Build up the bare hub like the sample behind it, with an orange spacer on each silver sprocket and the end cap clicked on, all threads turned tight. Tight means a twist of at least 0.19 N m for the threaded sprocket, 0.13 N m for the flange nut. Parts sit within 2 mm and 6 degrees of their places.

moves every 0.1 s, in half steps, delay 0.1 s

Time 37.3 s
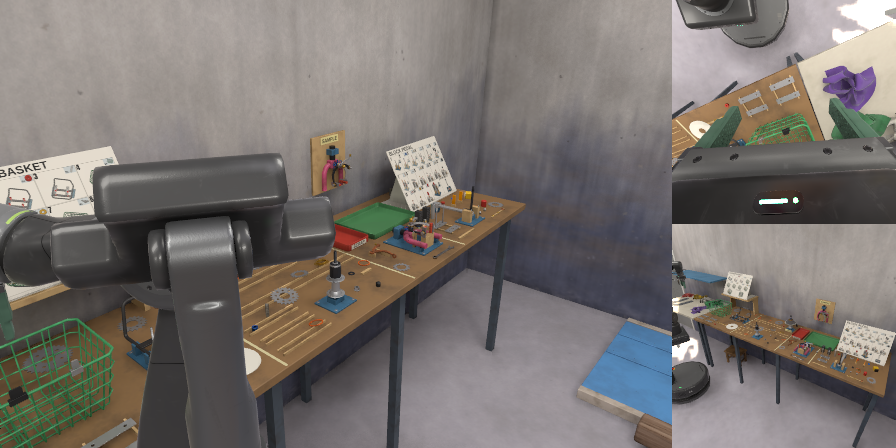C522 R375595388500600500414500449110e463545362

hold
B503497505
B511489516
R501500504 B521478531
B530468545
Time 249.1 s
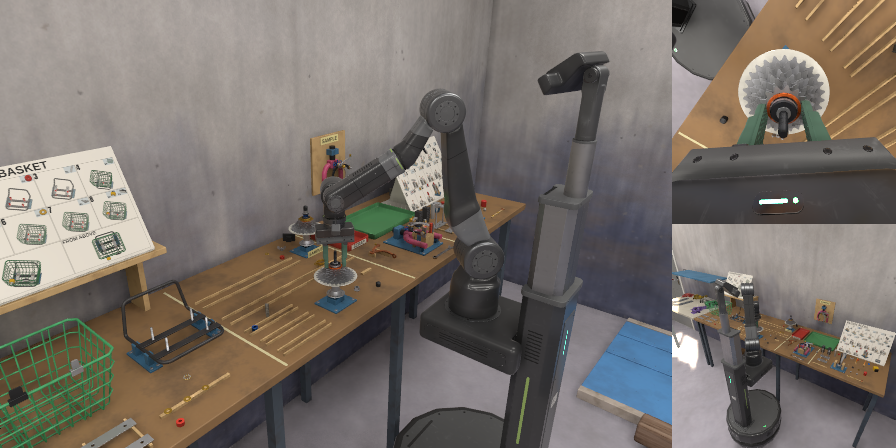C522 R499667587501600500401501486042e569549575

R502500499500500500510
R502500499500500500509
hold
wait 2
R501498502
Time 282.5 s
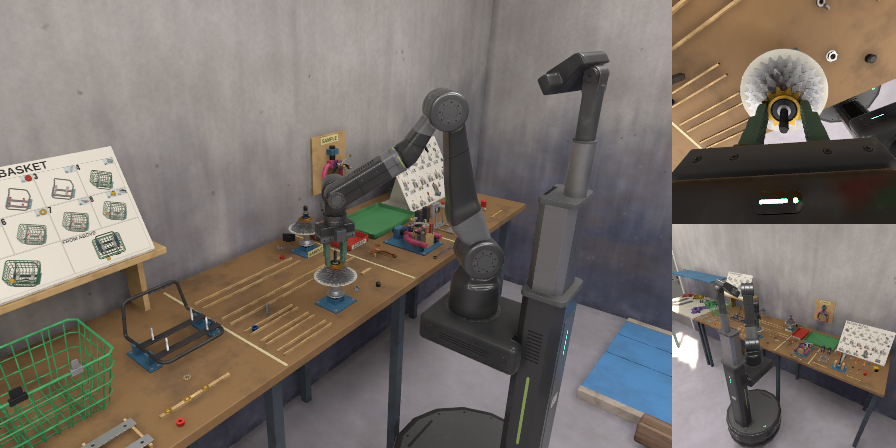C522 R499665587500600500597500525040e571549575

R503500501500612500500
R503500501500612500500
R503500501500612500500
R503500501500612500500
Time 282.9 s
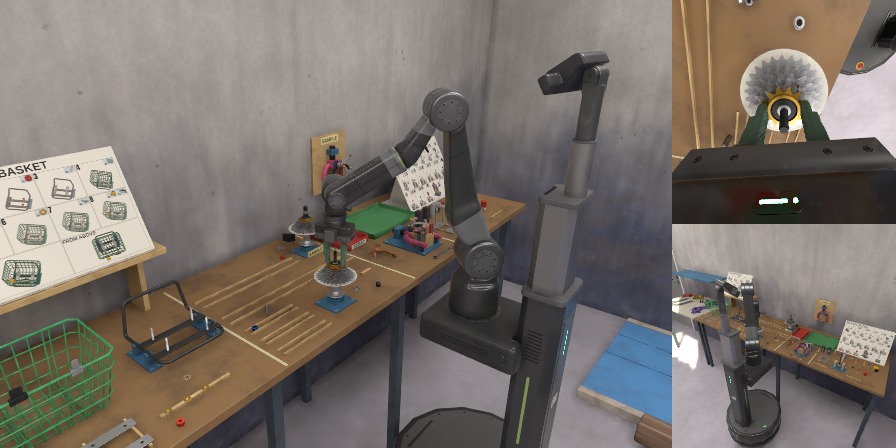C522 R499665587500600500583500444040e571549575

R503500501500612500500
R503500501500612500500
R503500501498612501500
R503500501498612501500
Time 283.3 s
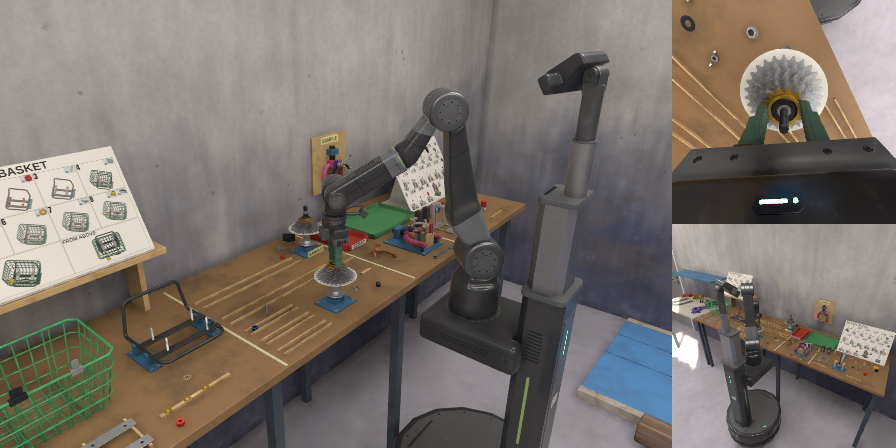C522 R499665587500600500513500401040e571549575

R501500502500612500500
R501500502499612498500
R501500502498612501500
R501500502500612500500
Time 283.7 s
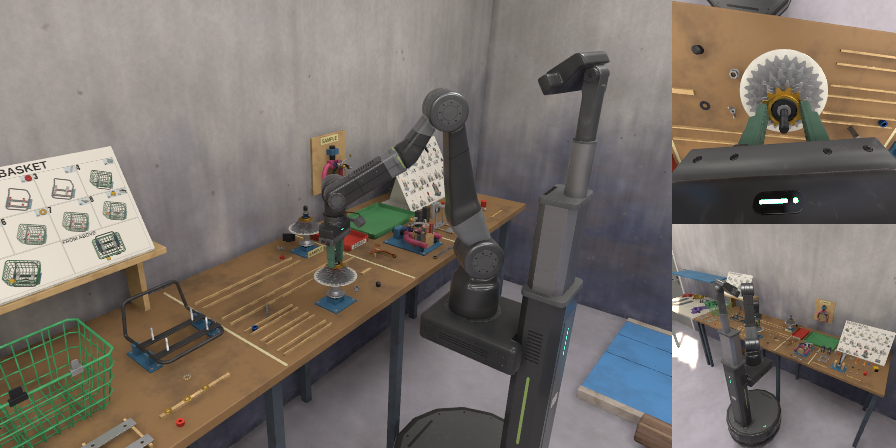C522 R499665587500600500434500425040e571549575

R501500504500610500500
R503500503500610500500
R503500503500612500500
R503500503500612500500
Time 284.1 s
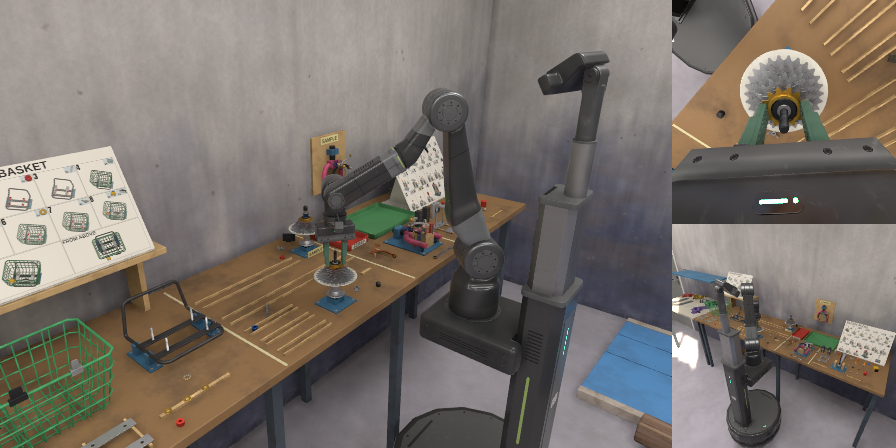C522 R499665587500600500400500499040e571549575

R503500503500612500500
R503500503500612500500
R503500503500612500500
R503500503502604499510
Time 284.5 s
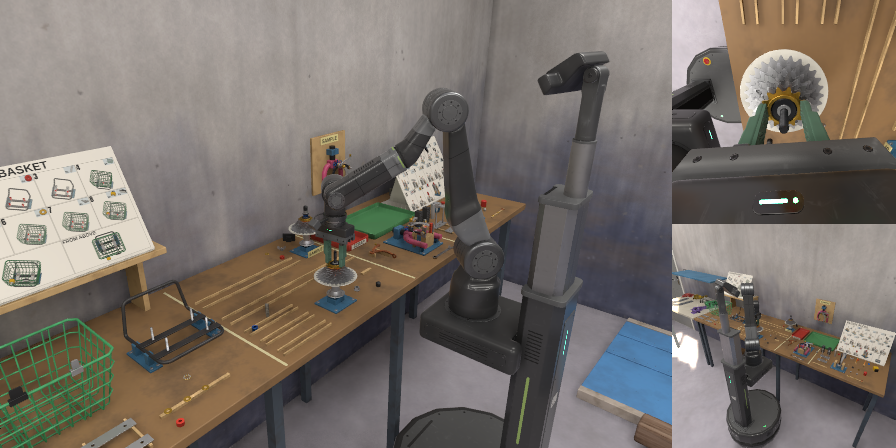C522 R499665587499600499433500574040e571549575

R503500503502566499509
hold
hold
hold
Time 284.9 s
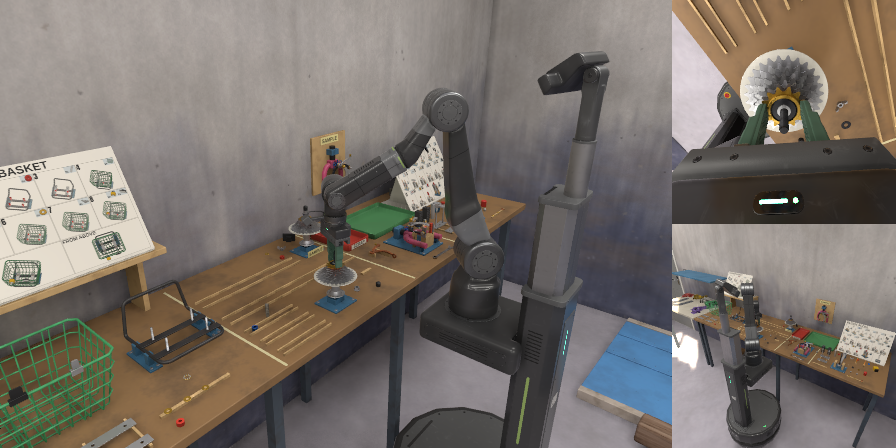C522 R499665587500600500458500591040e571549575

hold
hold
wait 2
R503498501500500500500
R502498499500492500500
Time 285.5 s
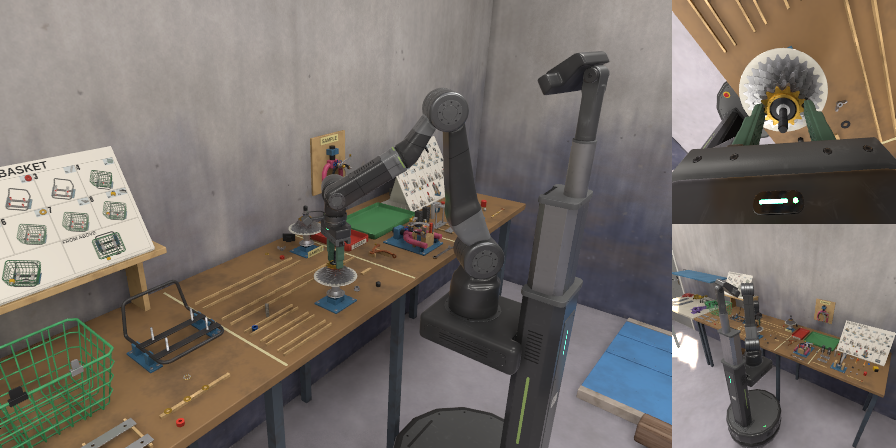C522 R499665588500600500457500590049e571549575

R500496500500452500500
R500494500500410500500
R503496501500390500500
R503498501500386500500
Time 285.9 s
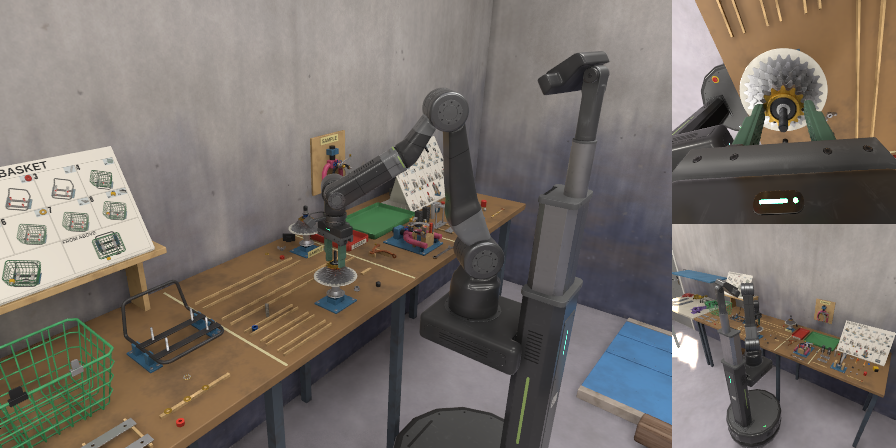C522 R499664587500600500422500562049e571549575

R503498501500386500500
R502498499500386500500
R502500499500386500500
R501500502500386500500
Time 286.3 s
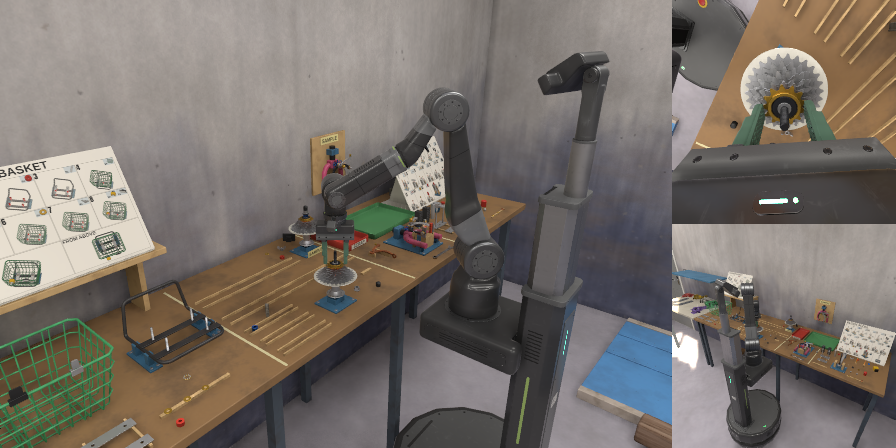C522 R499664587500600500402500481049e571549575

R501498502500386500500
R503498501500388500500
R502500499500388500500
R502500499500386500500
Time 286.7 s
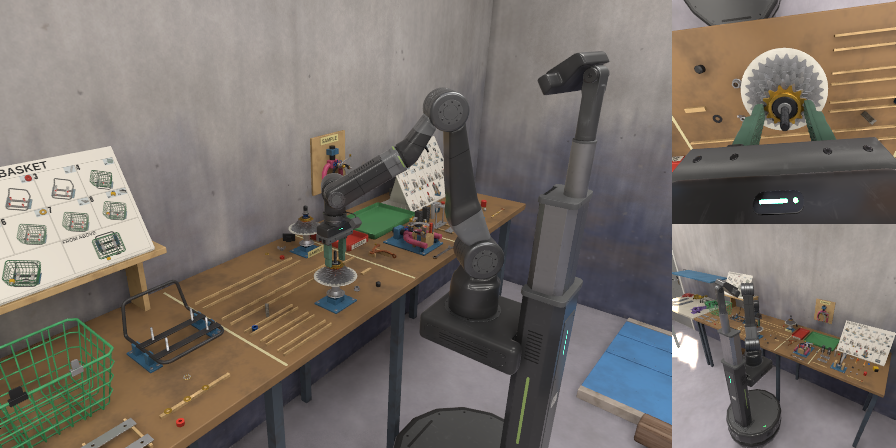C522 R499664588500600500450500413049e571549575

R502498499500386500500
R503498501500386500500
R501500502500386500500
R501500502500386500500
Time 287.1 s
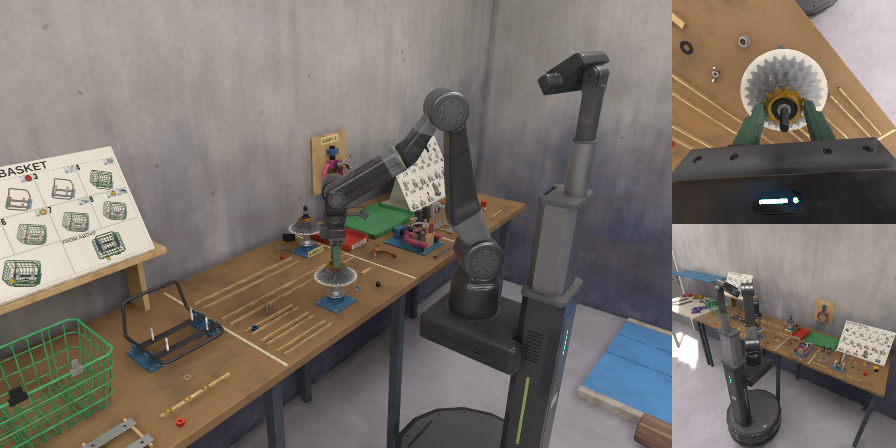C522 R499664587500600500534500406049e571549575

R503498501500386500500
R502498499501388502500
R502500499501388502500
R503500501500386500500
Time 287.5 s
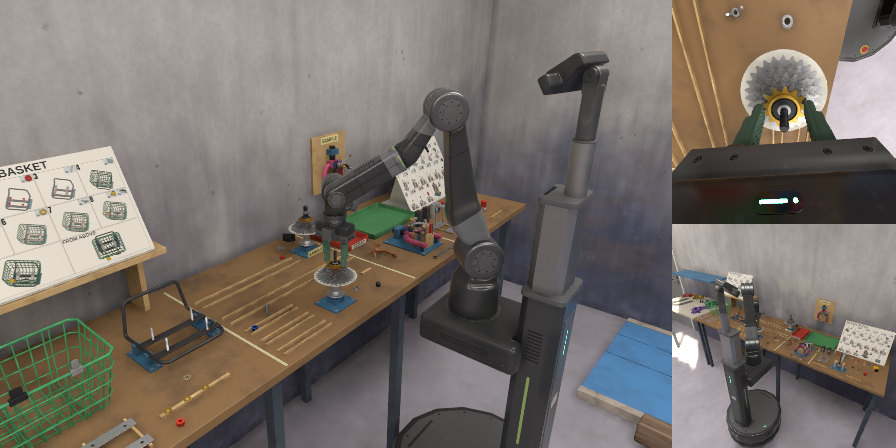C522 R499664587500600500593500464049e571549575

R503498501500386500500
R501498502500394500500
R502502499500434500500
R502504499500478500480
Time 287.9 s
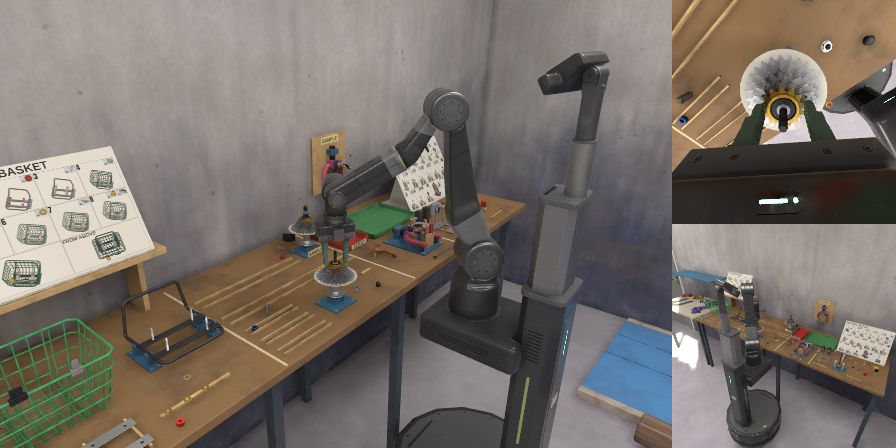C522 R499664588500600500591500541049e571549575

hold
R501500502500500500500
hold
hold
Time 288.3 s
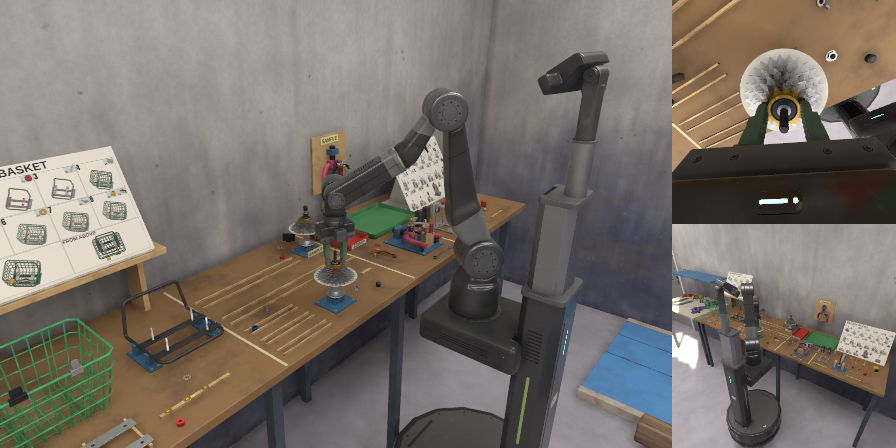C522 R499665587500600500589500545040e571549575

hold
R503500501500548500500
R503500501500598500500
R503500501500614500500
R503500501500614500500
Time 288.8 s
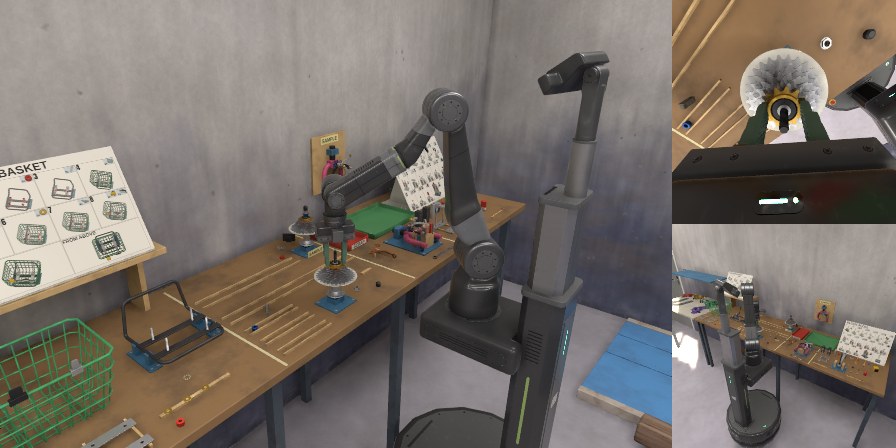C522 R499665587500600500600500500040e571549575

R503500501500616500500
R503500501500616500500
R503500501500616500500
R503500501500616500500
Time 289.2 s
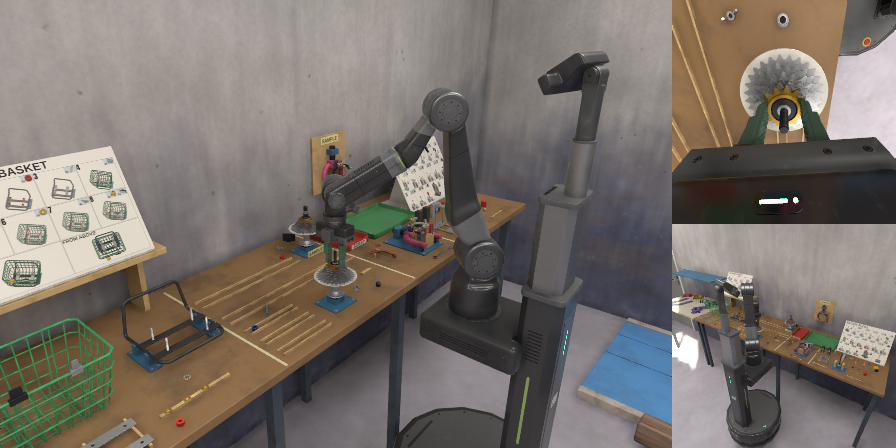C522 R499665587500600500564500423040e571549575

R503500501500616500500
R503500501500616500500
R503500501500616500500
R503500501500614500500
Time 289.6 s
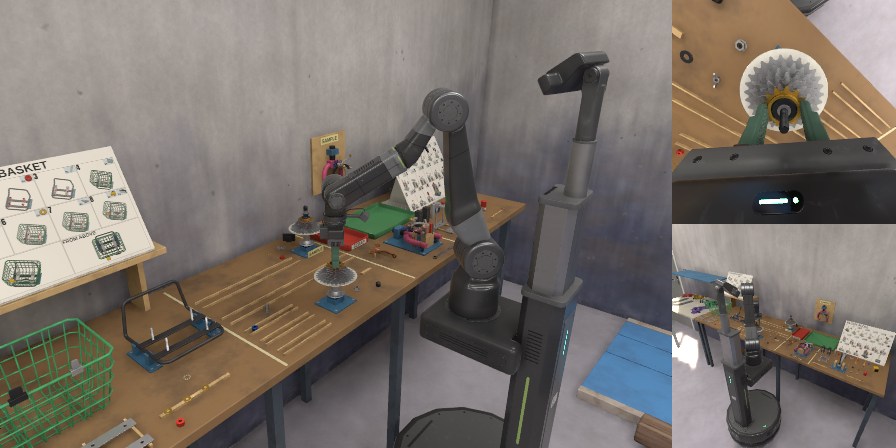C522 R499665587500600500482500402040e571549575

R503500501498614501500
R503500501498616501500
R503500501500616500500
R503500503500616500500
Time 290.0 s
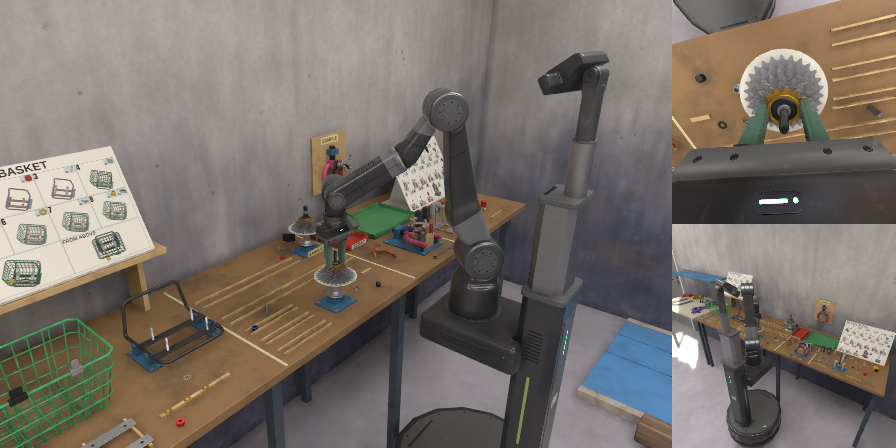C522 R499665587500600500413500450040e571549575

R503500503498616501500
R503500503498610501500
R503500501500570500500
R503500501500526500500
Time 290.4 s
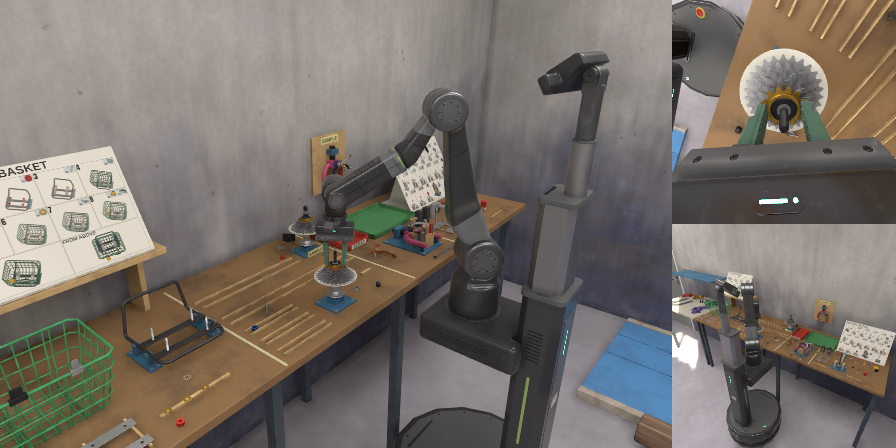C522 R499665588500600500404500527041e571549575

R503500501500506500500
hold
R503500501500506500500
R502500499500540500500
